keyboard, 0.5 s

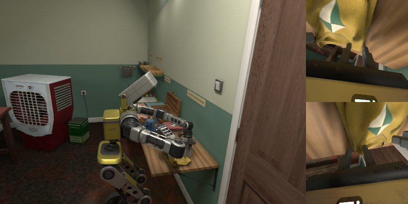R 141 758 1115, 32 91 -26, 87 -18 46, 32. L 268 769 1161, -2 91 -41, 93 17 33, 31. Base. Camera 1570, 1 31 95, 100 -3 0

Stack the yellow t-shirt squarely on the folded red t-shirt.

R> d1 f9 w2 z3 L> f6 j1 z3
